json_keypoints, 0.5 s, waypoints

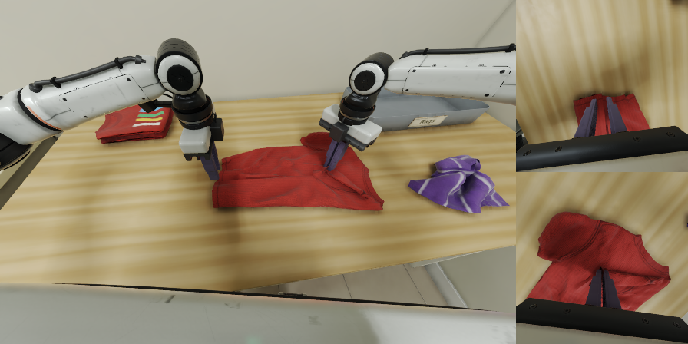R 495 -198 25, -3 -2 -100, -78 -63 3, 4. L 426 135 62, 2 0 -100, 100 9 2, 22. Base. Head 3 53. Camera 144 4 436, 60 3 -80, 5 -100 0
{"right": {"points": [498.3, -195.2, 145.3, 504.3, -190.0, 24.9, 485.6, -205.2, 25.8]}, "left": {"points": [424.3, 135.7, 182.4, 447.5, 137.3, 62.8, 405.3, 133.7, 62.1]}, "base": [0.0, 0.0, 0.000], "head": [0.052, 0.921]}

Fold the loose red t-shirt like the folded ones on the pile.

{"right": {"points": [505.8, -190.7, 143.3, 520.0, -179.0, 22.6, 485.4, -207.4, 24.1]}, "left": {"points": [449.6, 132.0, 187.4, 475.0, 133.8, 67.8, 428.2, 129.8, 67.0]}, "head": [0.053, 0.919]}
